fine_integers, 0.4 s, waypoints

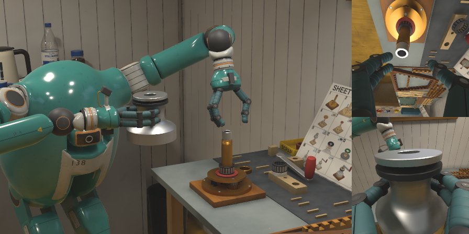R 480 -22 283, 38 93 -1, 93 -38 1, 64, tips 0 -41 145, 12 40 146, -12 40 146. L 545 234 225, 33 -11 -94, 33 94 0, 62, tips 0 40 146, 12 -39 146, -12 -39 147. Base. Camera 1582 -924 659, -72 65 -26, 67 74 -2
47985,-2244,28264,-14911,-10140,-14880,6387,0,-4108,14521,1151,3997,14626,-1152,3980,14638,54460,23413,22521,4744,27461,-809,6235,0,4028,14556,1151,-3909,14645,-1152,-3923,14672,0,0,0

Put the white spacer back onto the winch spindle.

47976,-2285,28507,-14835,-10174,-14774,4948,0,-555,13538,1152,1120,13941,-1151,1097,13948,56352,28455,21521,5279,30273,-50,6335,0,4129,14554,1151,-3944,14648,-1151,-3958,14675,11,23,9
